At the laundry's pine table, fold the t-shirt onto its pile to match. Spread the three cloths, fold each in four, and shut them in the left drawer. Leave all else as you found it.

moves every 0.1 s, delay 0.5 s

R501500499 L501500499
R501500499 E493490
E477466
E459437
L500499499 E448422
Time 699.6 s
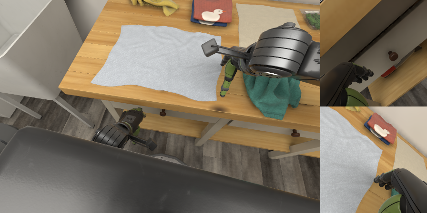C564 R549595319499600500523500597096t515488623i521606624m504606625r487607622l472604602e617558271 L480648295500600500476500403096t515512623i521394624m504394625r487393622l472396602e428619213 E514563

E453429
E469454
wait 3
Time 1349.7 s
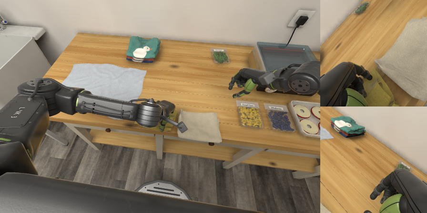C557 R570615340473596502479492597012t515528624i515566625m506544574r490540566l479539560e629550251 L507646324500600500453500412055t515499625i515403625m506456575r490460566l478461560e418585306 E508556

Lt500494499i500507499m500500497r500500497
L500501500t500498500i500502500m500500497r500500497l500500498
Lt500501501m500500497r500500497l500499498e504496503
L499500499500500501500r500499498
Lt500501501i499498501r499498500l500499500
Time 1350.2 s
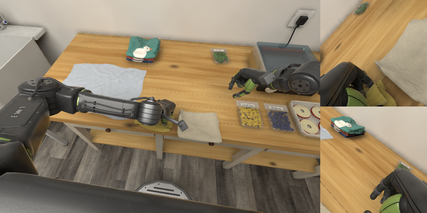C557 R570615340473596502479492597012t515528624i515566625m506544574r490540566l479539560e629550251 L508646325500600499453499412015t516474623i516432625m506456571r490460563l479461556e419584306 E508556

Lm500500502r499499502l500500502
Lm500500503
L499501499m500500503r500500502l500501502
Lm500500503r500500502l500501502
Lr500500502
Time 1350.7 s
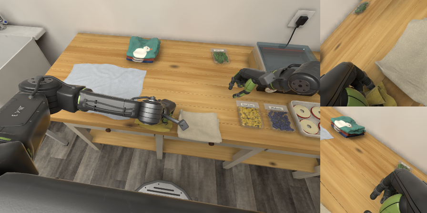C557 R570615340473596502479492597012t515528624i515566625m506544574r490540566l479539560e629550251 L508646325499600499453499412010t515471623i516436624m506456566r490460559l479460553e420583307 E508556

Lm500500502r500500502l501500502
L499500499m500500502
L499499499r500500501
L499497499
L500496498r500500501
L500495498
L499495498t500501500
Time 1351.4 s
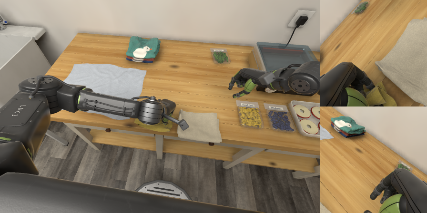C557 R570615340473596502479492597012t515528624i515566625m506544574r490540566l479539560e629550251 L508646325499600499453499412011t515472624i516435625m506457571r490460563l478461557e420583307 E508556

L499496499m500500501
hold
hold
hold
hold
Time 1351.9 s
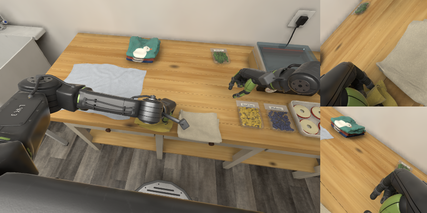C557 R570615340473596502479492597012t515528624i515566625m506544574r490540566l479539560e629550251 L508644325499600499453499412011t515472624i515434625m506457572r490460564l479461558e420583307 E508556

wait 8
L499497499t500501500i500499500l500500501
L499493499t500505500i500495500m500500501r500500501
L499489498t500509500i500491500
L499486498t500509500i500491500m500500501r500500501l500500501
L499483499
L499481499
L499481498501502499500
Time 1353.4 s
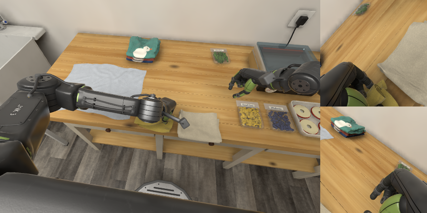C557 R570615340473596502479492597012t515528624i515566625m506544574r490540566l479539560e629550251 L508643325499600499453499412012t515473624i515434625m506457573r490459565l479461558e420582307 E508556

L498483498502505498500e493489501
L496483499503507497500e489486500
L494483499504507497500
L492483499504507497500
L491483500504508497500
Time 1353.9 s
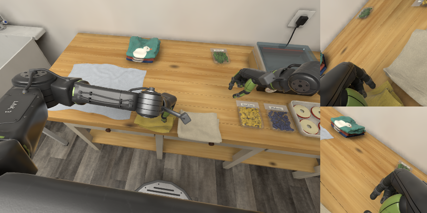C557 R570615340473596502479492597012t515528624i515566625m506544574r490540566l479539560e629550251 L508635325499600499453499411027t515483624i515424625m506457574r490459566l478461560e419578309 E508556

L489484500504508496500
L487485501503507496500
L485485501503507497500
L484485501504507497500
L483486501504508497500
